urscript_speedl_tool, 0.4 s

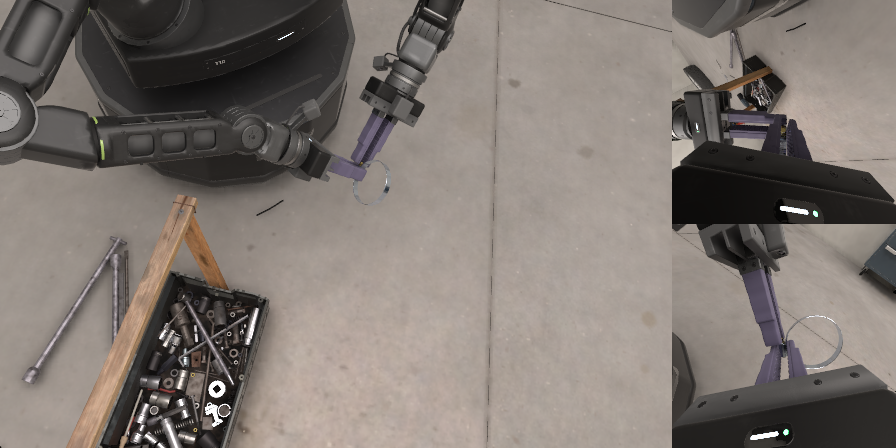R 135 918 499, 79 61 8, 47 -50 -73, 13. L 147 910 525, -40 61 -68, 86 51 -5, 12. Camera 1178, 10 92 39, 99 -11 0

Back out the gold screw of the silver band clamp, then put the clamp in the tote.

speedl(in_tool([0.000, 0.000, 0.000, 0.00, 0.00, 0.00]), a=5) # right
rq_move(255) # right
speedl(in_tool([0.000, 0.007, 0.001, 0.00, 0.00, 0.79]), a=5) # left
rq_move(255) # left
